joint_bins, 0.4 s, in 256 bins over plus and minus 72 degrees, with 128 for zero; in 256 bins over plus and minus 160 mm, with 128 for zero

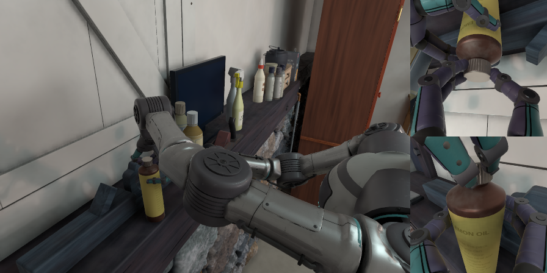R joints 51 10 133 79 -152 -27 103, 512 40 135, 77 62 -12, 63 -78 4, 43, tips 0 -28 96, 8 26 96, -8 25 96. L joints 102 11 90 46 96 71 98, 512 47 179, 40 -28 -87, 49 87 -6, 19, tips 0 15 95, 8 -15 96, -8 -16 97. Torso joints 747. Camera 120 489 509, 43 -80 -42, -88 -47 1

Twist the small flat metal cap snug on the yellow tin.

128 128 128 128 128 128 128 85 128 128 128 128 128 128 128 128 128 127 127 130 123 131 128 116 11 128 128 128 128 128 128 128 128 128 128
